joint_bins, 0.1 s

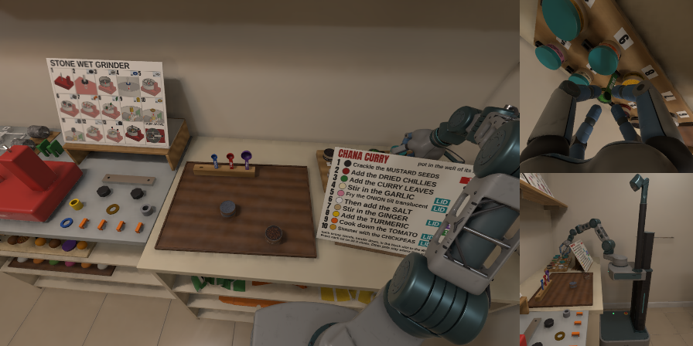R joints 51 -21 29 90 -22 37 -107, 667 -287 986, 46 9 -88, -10 99 5, 31, tips 0 -25 158, 25 0 158, 0 25 158, -26 0 157. Torso joints 596. Base. Head 5 48. Camera 18 169 1567, 67 6 -74, 9 -100 0

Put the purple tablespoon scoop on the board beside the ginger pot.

124 125 120 132 130 131 134 49 128 128 128 128 128 128 128 128 128 128 128 128 128 128 128 128 128 128
